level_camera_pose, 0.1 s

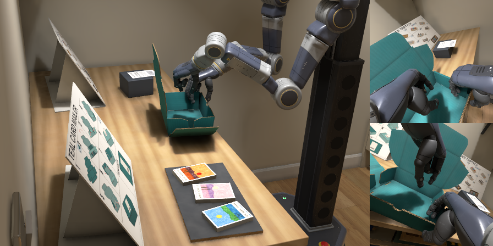R 58 657 1596, -19 95 -23, -97 -22 -9, 33, tips 12 8 123, 21 57 126, 5 55 124, -10 41 62, -21 39 58. L 21 588 1535, 5 97 23, 92 4 -39, 14, tips 15 -26 124, 15 -67 126, 7 -44 74, -10 -40 66, -22 -39 59. Base. Camera 1544, 1 43 90, 100 -3 0
R515664649481595477403478491033t500500500i500500500m500500500r500500500l500500500 L505647634505597523592504461014t500500500i500500500m500500500r500500500l500500500 B500500500

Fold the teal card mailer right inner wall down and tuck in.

R515667649482596477402479492033t500500501m500501502r500499503 L505646633505598520591503459015m500500499l500500499
